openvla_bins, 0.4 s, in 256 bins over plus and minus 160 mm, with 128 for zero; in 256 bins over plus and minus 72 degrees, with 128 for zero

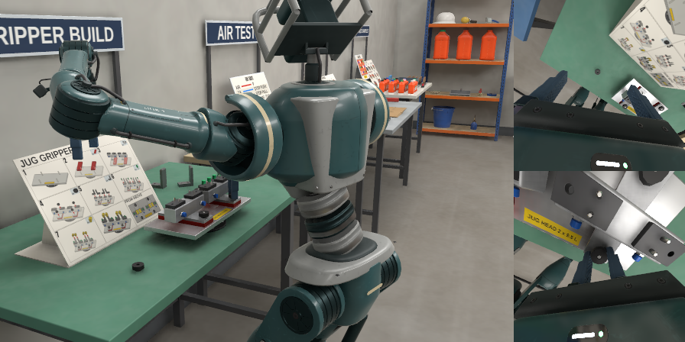R -74 71 1592, 0 97 26, -29 -25 92, 27. L -392 -53 1162, 0 96 27, -2 -27 96, 110. Base. Camera 578, 0 -96 -27

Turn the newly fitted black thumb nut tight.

128 128 128 128 215 151 0 128 128 128 128 128 128 255 128 128 128
